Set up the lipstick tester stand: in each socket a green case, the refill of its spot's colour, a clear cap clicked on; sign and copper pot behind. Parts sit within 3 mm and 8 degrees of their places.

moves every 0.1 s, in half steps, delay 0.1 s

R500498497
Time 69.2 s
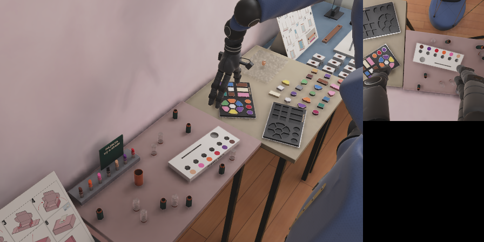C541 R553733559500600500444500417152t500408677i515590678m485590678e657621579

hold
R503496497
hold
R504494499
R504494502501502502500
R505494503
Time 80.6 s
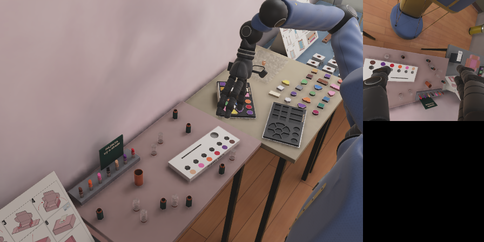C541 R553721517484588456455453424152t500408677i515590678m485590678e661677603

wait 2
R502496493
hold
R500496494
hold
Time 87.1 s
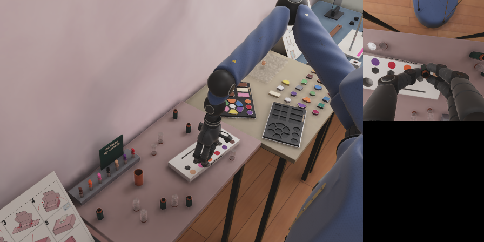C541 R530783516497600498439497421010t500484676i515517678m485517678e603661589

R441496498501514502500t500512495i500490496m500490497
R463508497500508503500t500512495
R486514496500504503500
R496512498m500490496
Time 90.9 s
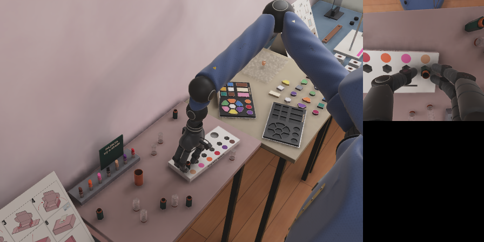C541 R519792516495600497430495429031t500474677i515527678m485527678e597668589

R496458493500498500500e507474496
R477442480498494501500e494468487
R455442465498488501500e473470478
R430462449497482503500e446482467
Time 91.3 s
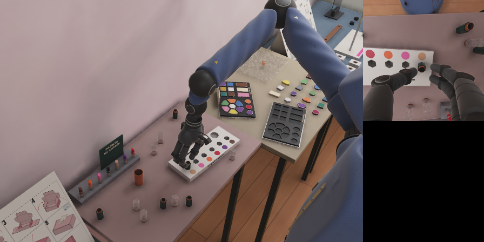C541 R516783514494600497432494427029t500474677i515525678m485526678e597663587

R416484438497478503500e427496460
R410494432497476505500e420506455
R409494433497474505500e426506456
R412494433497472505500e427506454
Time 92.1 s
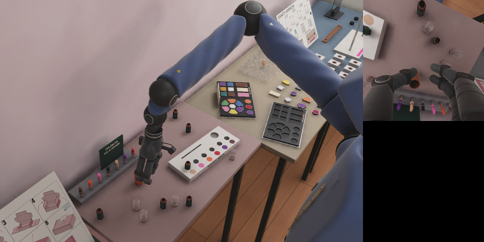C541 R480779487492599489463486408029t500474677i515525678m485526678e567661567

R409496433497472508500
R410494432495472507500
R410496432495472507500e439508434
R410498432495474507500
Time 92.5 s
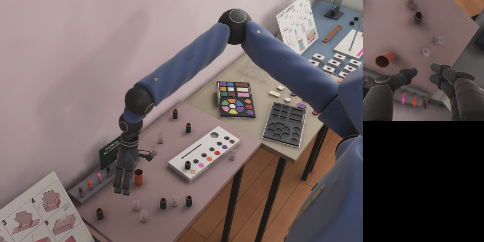C541 R458778472491598483487482403029t500474677i515525678m485526678e549662550

R414500436498478507500
R428510446500482506500
R447520459498486504500
R469524476498492504500
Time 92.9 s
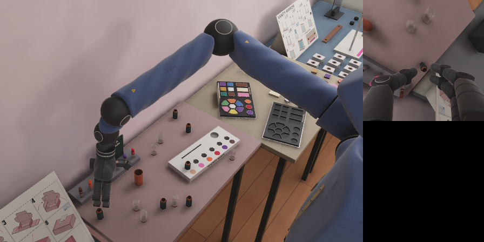C541 R442781460492598480501480402029t500474677i515525678m485526678e538666537

R488522492
R497516497500498503500e493510495
R502510499
hold
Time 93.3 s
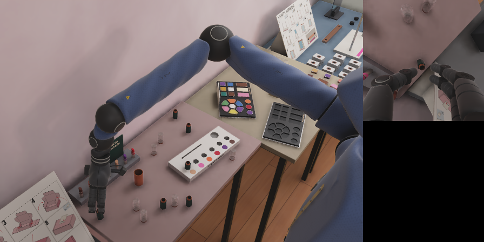C541 R441785459491597479503480402029t500474677i515525678m485526678e537668535

R500500497
hold
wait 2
R502512499500504500500
R501526502
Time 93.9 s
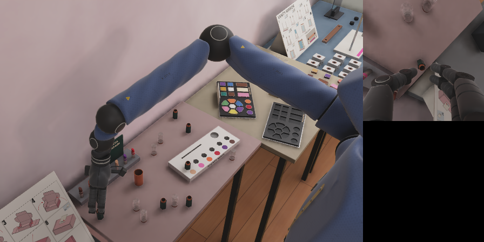C541 R440785459490597479503480402029t500474677i515525678m485526678e537668536

R501536502499504498500
R500534500
R500526497
R500516497
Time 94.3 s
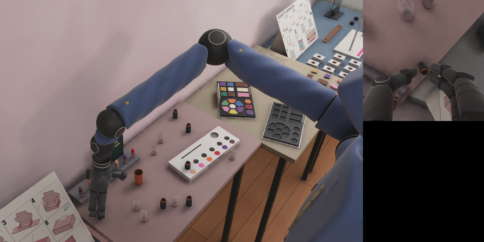C541 R441792460491597479501479402029t500474677i515525678m485526678e536674536

hold
hold
hold
hold
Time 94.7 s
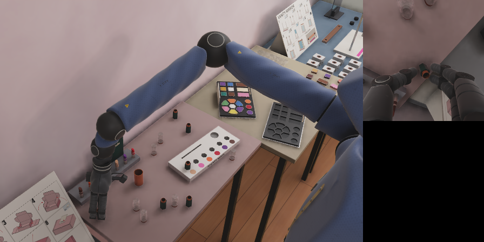C541 R441794460490597479501479402029t500474677i515525678m485526678e536674536

Rt500504500i500497500m500497500
Rt500505500i500496500m500496500
Rt500505500
Rt500505500i500496500m500496500
Rt500505500i500496500m500496500
Rt500505500i500496500
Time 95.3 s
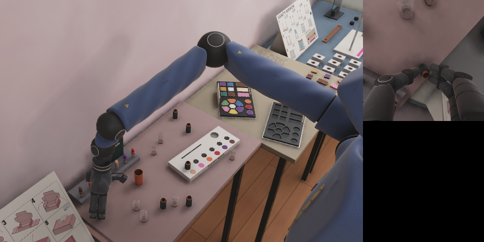C541 R441794460490597479501479402020t500479677i515521678m485522678e536674536

Rt500505500i500496500m500496500
Rt500499500i500496500m500496500
Ri500501500m500495500
Rm500495500
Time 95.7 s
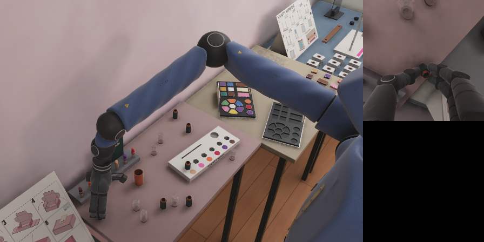C541 R441794460490597479501479402014t500481677i515518678m485519678e536674536

Rm500495500
Rm500494500
Rm500493499
Rm500493499
Rm500492499
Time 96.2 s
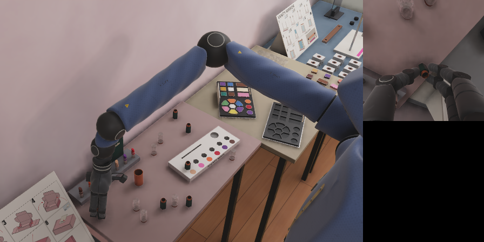C541 R441794460490597479501479402015t500480677i515520678m485514679e536674536

Rt500502499m500497499
Rt500507498i500496499m500494497
Rt500512495i500492497m500490495
R503496497t500515494i500490496m500487494
R504480499i500492497
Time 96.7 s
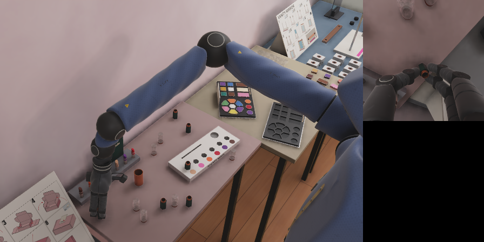C541 R441794460490597479501479402012t500481677i515517677m485513679e536674536

R511462504501498502500t500509496i500496499m500491496
R534454521503496500500t500509497m500491497e526464525
R558456540503494500500e542462546
R575466557503494500500t500510497e553470562
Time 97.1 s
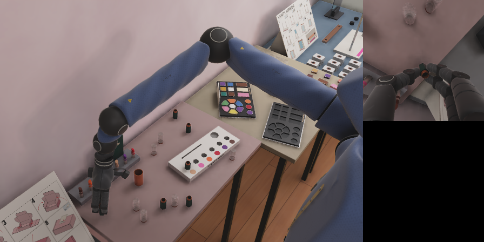C541 R445787463490597480502480402011t500482676i515516677m485513678e541667542

R583478561502494499500t500511496i500495499m500489496e560476567
R586486561503492497500t500513495i500494498m500488495e561482566
R586488561503492497500i500493498m500487495e563480562
R585486559504492499500t500513495
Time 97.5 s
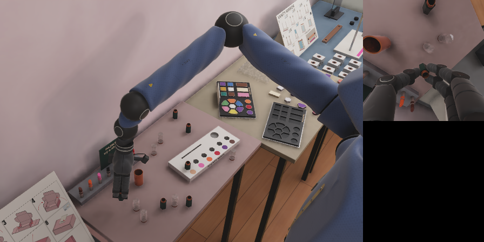C541 R462783476491598481508482402010t500482676i515516677m485513679e555662557

R586486561504492499500
R586486561503490497500e569482554
R584486562503490497500e573480551
R584486562503490497500e573482548
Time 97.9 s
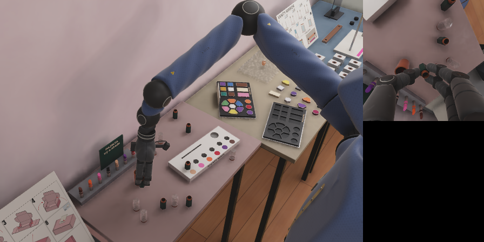C541 R478781488492598483512484402010t500482676i515516677m485513679e566658566

R584486562504492499500e574486547
R586488561504492499500e579486546
R585486559504492499500
R585484559503492497500
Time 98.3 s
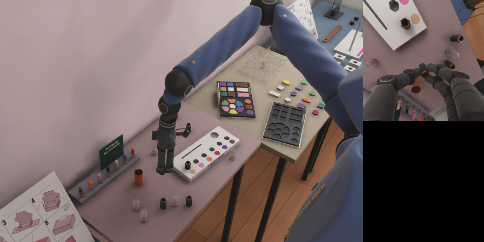C541 R498778503493599485519487403010t500482676i515516677m485513679e588653579

R586488561505492496500
R584492562504492499500e589492537
R582498559504492499500
R574512553503494497500t500511496i500494498m500488496
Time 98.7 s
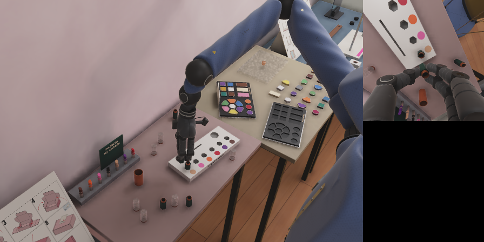C541 R516776517493599487525489404010t500482676i515516677m485513679e607652588

R560526543503496497500t500510496i500495498m500490496
R538532526502496499500t500509496i500496498
R518530511e509516508
R506522500502498499500i500496499e497510503
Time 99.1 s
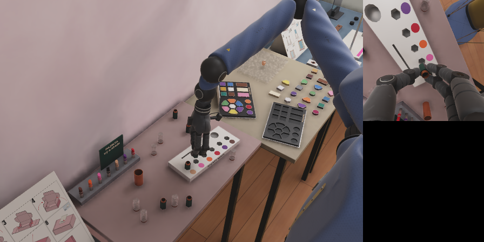C541 R526781525494599488528490404010t500482677i515516677m485513679e615656592

R500512497
R500506497
R502500499
hold
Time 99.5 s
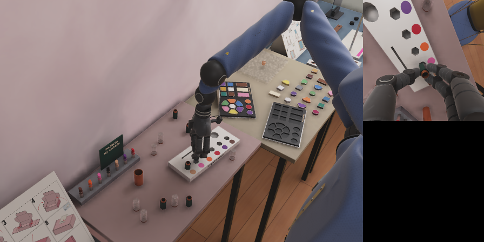C541 R527785525495599488529490405010t500482676i515516677m485513679e614657592

hold
hold
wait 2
R500498497499500498500
R497500497495498497500
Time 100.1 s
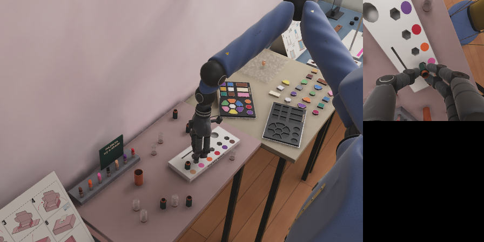C541 R527785525495599488528490405010t500482676i515516677m485513679e614657592

R497504497492496497500
R497506497489494496500
R499506498492496497500
R499506498
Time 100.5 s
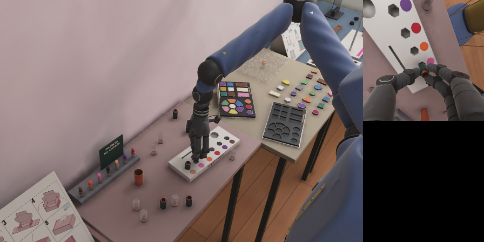C541 R526786525499598481531483407010t500482676i515516677m485513679e614660593

R500508497
R502508496
R502508499
R500508497
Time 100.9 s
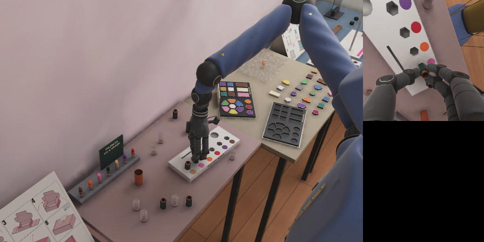C541 R526789525499598481531483407010t500482676i515516677m485513679e614661593

R500508497
R500508497
R500508497
R500508497
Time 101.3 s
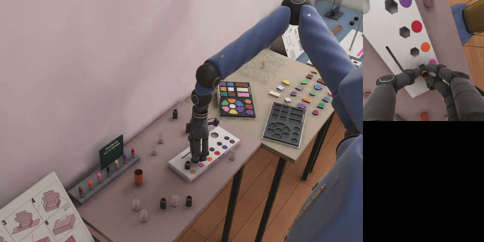C541 R526791525499598481531483407010t500482676i515516677m485513679e613662593

R500504497
hold
R500498497t500512496i500494498m500489496
hold
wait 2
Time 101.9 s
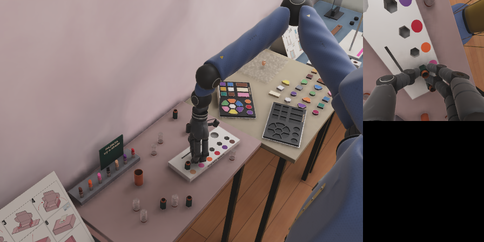C541 R526791525499598481531483407011t500482677i515516677m485513679e613663593

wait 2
Rt500507498i500496499m500493498
Rt500501500i500499500m500499500
Rt500499500i500501500m500501500
Rt500498500i500503500m500502500
Rt500497500i500504500m500503500
Rt500494499i500507500m500508499
Rt500492499i500510500m500513499
Rt500492500i500510501m500513499
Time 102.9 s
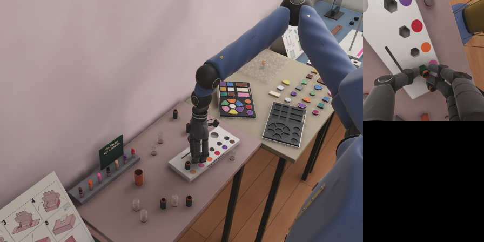C541 R526792525499598481531483407024t500476676i515523677m485521678e613663593

Rt500493501i500504501m500506500
Rt500495501i500499501m500499500
Rt500496501i500497500m500497500
hold
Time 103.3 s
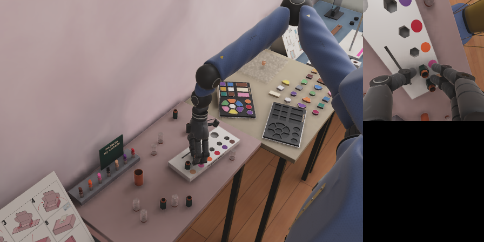C541 R526791525499598481531483407032t500472676i515526678m485526678e613663593

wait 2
R500492497
R500474497t500498501
R495454488t500502500
R486442468503496500500t500504500
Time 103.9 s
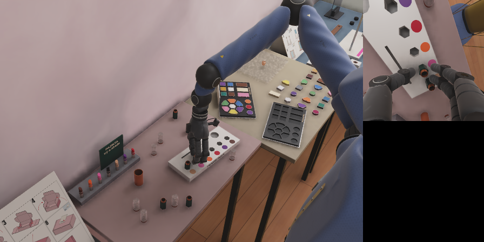C541 R526790525499598481531483407034t500469677i515526678m485525678e613662593

R469448442504494499500e450464472
R454466418506492500500e416470456
R445486405507490499500e396476449
R441492400508490501500e390482442
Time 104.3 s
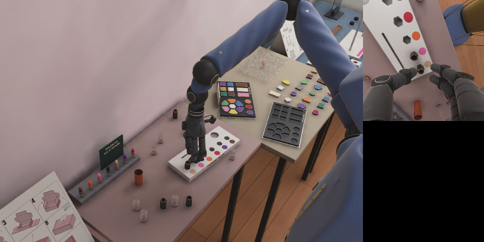C541 R519780512499599485535486408030t500473677i515526678m485525678e598654584

R443492399508490501500e392482435
R446492399508490501500e395484429
R444492400508490501500e397488425
R444494400508490501500e400490420
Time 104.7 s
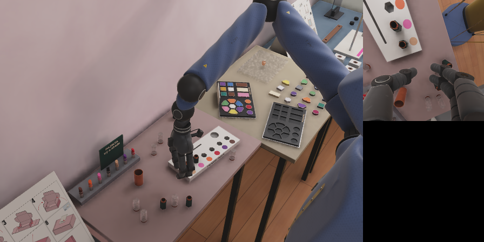C541 R507779492500600491542492410030t500473677i515526678m485525678e575649568

R449502407507490502500e411498423
R459512424504492502500e428508438
R470520447503496500500
R483522470501498502500
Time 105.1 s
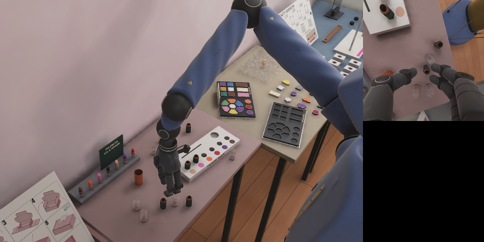C541 R497780474501600496548496412030t500473677i515526678m485525678e558649554

R494520487501498502500
R499514496
R500508497
hold
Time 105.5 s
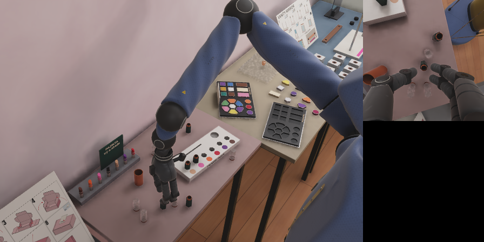C541 R495785472501600497549497413030t500473677i515526678m485525678e556652553

hold
hold
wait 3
R502508499500512500500
R503516500500522500500
